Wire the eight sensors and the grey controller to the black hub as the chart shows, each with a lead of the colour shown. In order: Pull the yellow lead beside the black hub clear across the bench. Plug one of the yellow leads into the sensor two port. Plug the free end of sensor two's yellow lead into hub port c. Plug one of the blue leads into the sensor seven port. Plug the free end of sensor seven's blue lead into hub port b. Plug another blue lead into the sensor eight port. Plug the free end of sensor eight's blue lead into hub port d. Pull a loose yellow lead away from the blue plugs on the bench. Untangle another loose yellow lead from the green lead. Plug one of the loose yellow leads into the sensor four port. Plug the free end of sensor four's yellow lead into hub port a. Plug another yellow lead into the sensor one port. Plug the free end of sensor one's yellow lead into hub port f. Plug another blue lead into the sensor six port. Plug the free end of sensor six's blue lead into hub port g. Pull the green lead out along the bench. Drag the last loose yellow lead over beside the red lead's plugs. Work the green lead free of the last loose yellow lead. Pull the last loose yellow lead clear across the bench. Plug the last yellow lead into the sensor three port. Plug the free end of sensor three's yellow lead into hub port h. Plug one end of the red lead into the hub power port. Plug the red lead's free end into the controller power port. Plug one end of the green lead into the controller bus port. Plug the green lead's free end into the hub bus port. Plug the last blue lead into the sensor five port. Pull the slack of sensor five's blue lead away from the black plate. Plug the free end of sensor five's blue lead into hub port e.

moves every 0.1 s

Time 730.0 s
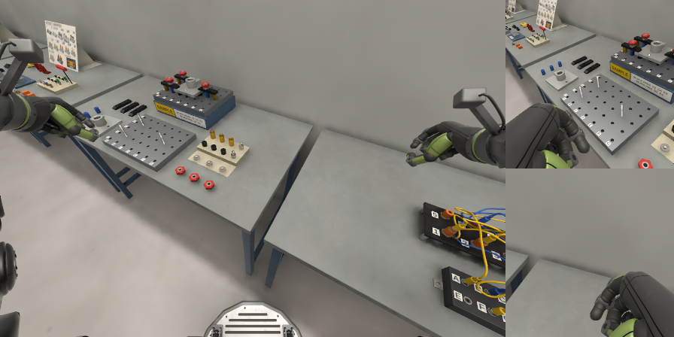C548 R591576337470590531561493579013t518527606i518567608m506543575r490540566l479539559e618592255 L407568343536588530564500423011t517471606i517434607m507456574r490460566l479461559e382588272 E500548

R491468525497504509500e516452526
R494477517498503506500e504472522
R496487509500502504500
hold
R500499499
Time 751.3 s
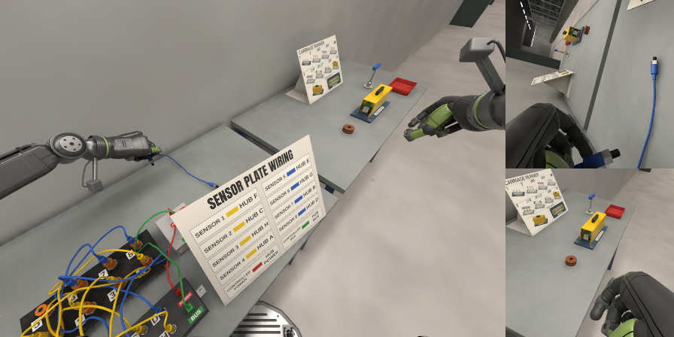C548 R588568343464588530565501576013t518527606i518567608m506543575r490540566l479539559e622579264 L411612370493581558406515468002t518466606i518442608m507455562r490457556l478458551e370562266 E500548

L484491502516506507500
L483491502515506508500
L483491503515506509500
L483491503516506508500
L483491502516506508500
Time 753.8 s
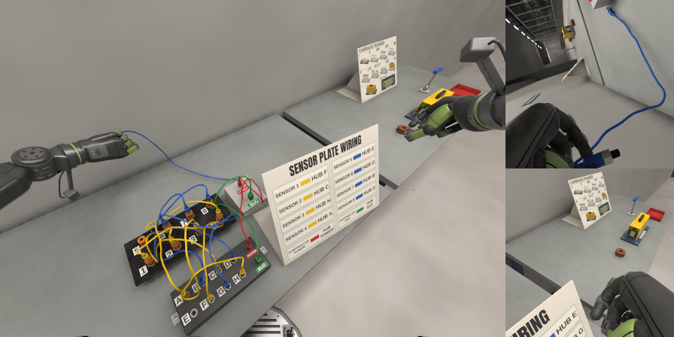C548 R588568343464589530565500576013t518527606i518567608m506543575r490540566l479539559e622579264 L395604375493541591400501492002t518466606i518443608m507455562r490457556l478458551e369568257 E500548

B466542531
B471536527
B477528521
B484519514
B492510507
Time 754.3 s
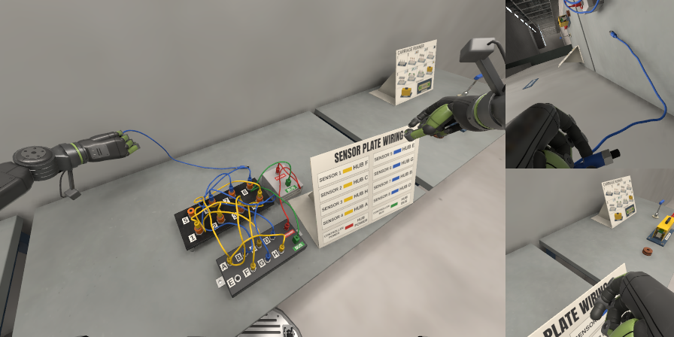C548 R589568343465589530565500576013t518527606i518567608m506543575r490540566l479539559e623579265 L396604376493540591400501492002t518466606i518443608m507455562r490457556l478458551e370569258 E500548

hold
hold
hold
hold
hold
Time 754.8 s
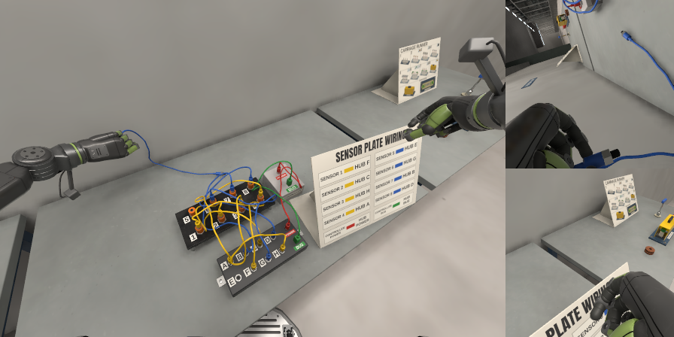C548 R588569343464588530565501576013t518527606i518567608m506543575r490540566l479539559e621579264 L395604375493541591400501492002t518466606i518443608m507455562r490457556l478458551e368568257 E500548

hold
hold
hold
Li501507495r500499499
hold
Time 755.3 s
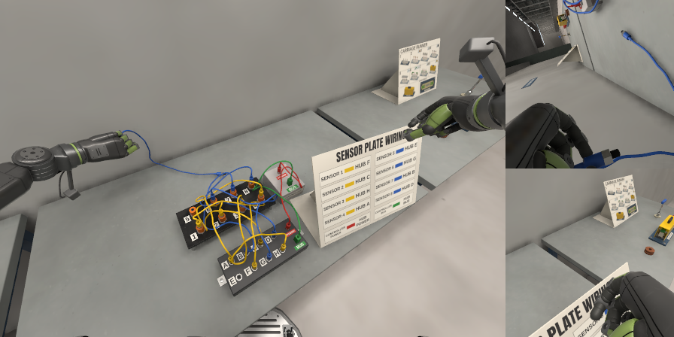C548 R588568343464588530565501576013t518527606i518567608m506543575r490540566l479539559e622579265 L395604375493541591400501492002t518466606i518443608m507455562r490457556l478458551e368568257 E500548

hold
hold
hold
hold
hold
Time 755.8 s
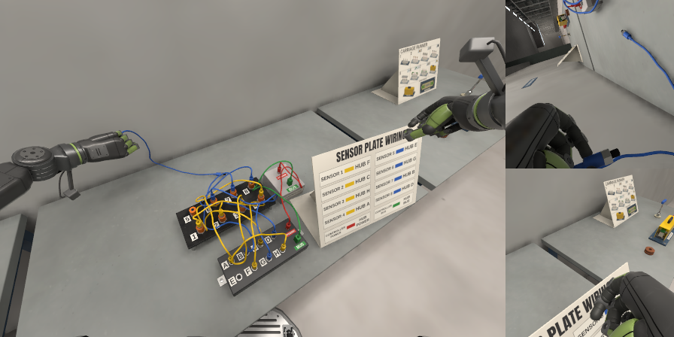C548 R588568343464588530565500576013t518527606i518567608m506543575r490540566l479539559e622579265 L395603375493541591400501492002t518466606i518443607m507455562r490457556l478458551e368568257 E500548

hold
hold
hold
hold
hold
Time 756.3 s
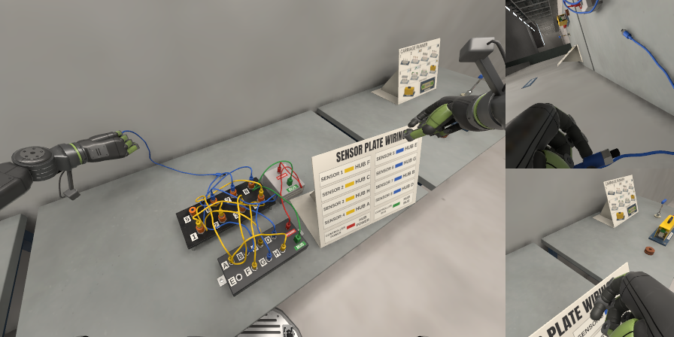C548 R588568343464588530565500576013t518527606i518567608m506543575r490540566l479539559e622579265 L395603375493541591400501492002t518466606i518443607m507455562r490457556l478458551e368568257 E500548

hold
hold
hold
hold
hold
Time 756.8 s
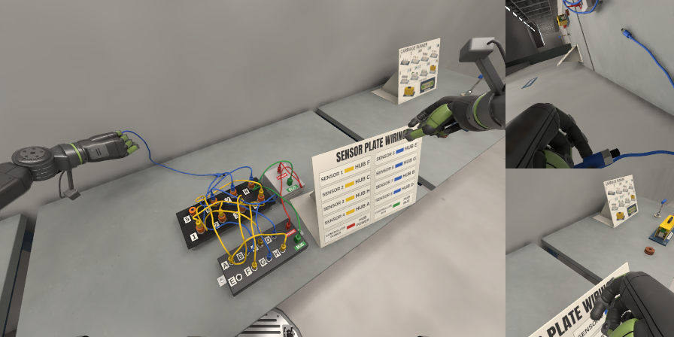C548 R588568343464588530565500576013t518527606i518567608m506543575r490540566l479539559e622579265 L395603375493541591400501492002t518466606i518443607m507455562r490457556l478458551e368568257 E500548

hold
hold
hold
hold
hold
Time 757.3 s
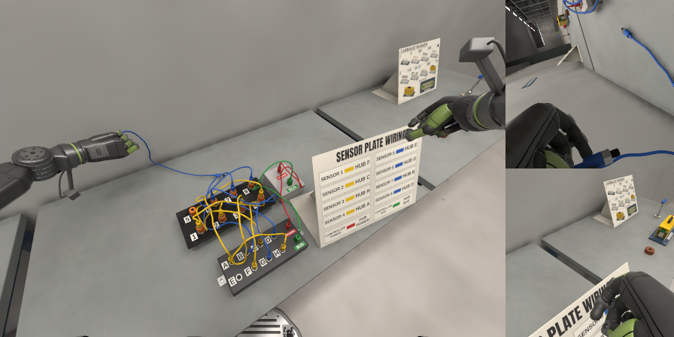C548 R588568343464588530565500576013t518527606i518567608m506543575r490540566l479539559e622579265 L395604375493541591400501492002t518466606i518443607m507455562r490457556l478458551e368568257 E500548

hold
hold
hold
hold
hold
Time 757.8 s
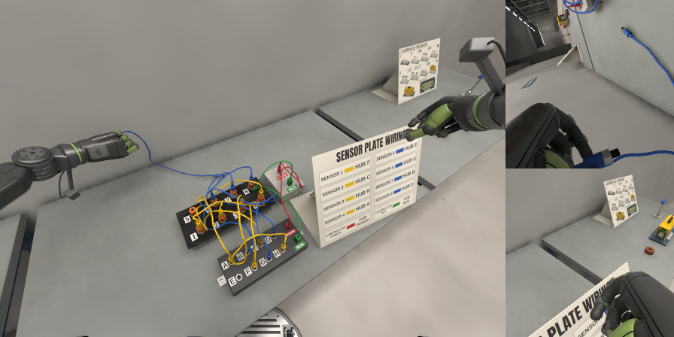C548 R588568343464588530565500576013t518527606i518567608m506543575r490540566l479539559e622579265 L395604375493541591400501492002t518466606i518443607m507455562r490457556l478458551e368568257 E500548

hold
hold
Lt500493497i501507497
hold
hold
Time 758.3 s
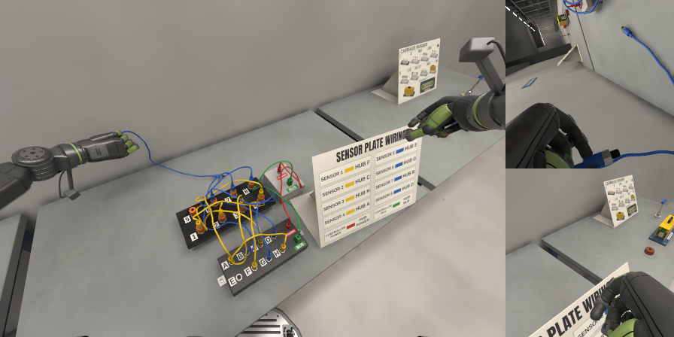C548 R588568343464588530565500576013t518527606i518567608m506543575r490540566l479539559e622579265 L395603375493541591400501492002t517466606i518443608m507455562r490457556l478458551e368568257 E500548

hold
hold
hold
hold
hold
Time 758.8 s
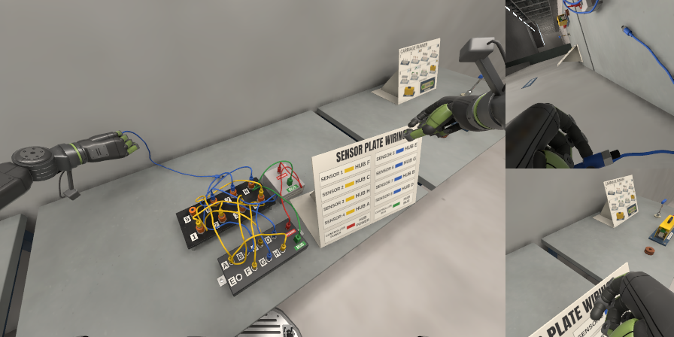C548 R588568343464588530565500576013t518527606i518567608m506543575r490540566l479539559e622579265 L395603375493541591400501492002t517466606i518443608m507455562r490457556l478458551e368568257 E500548

hold
hold
hold
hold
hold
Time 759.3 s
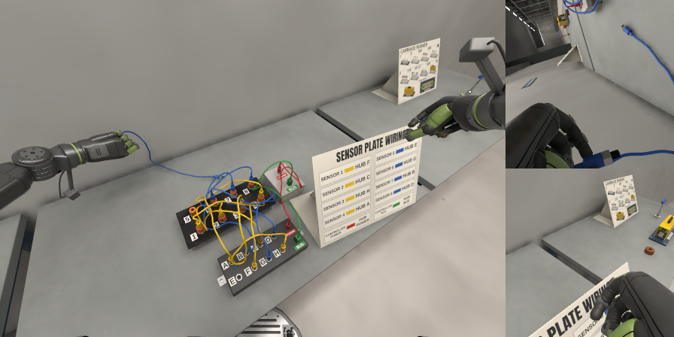C548 R588568343464588530565500576013t518527606i518567608m506543575r490540566l479539559e622579265 L395603375493541591400501492002t517466606i518443608m507455562r490457556l478458551e368568257 E500548

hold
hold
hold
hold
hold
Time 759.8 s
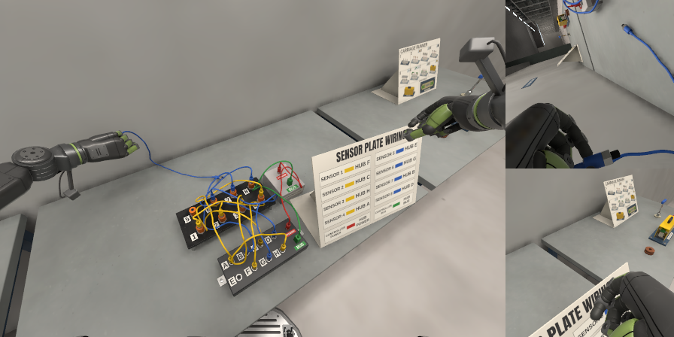C548 R588568343464588530565500576013t518527606i518567608m506543575r490540566l479539559e622579265 L395603375493541591400501492002t517466606i518443608m507455562r490457556l478458551e368568257 E500548

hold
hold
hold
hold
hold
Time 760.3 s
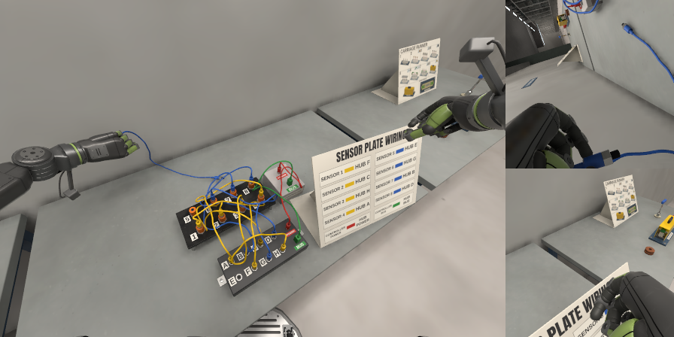C548 R588568343464588530565500576013t518527606i518567608m506543575r490540566l479539559e622579265 L395604375493541591400501492002t517466606i518443608m507455562r490457556l478458551e368568257 E500548

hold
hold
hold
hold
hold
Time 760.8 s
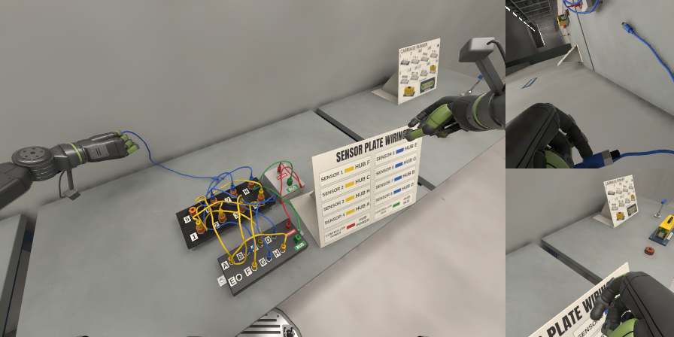C548 R588568343464588530565500576013t518527606i518567608m506543575r490540566l479539559e622579265 L395603375493541591400501492002t517466606i518443608m507455562r490457556l478458551e368568257 E500548

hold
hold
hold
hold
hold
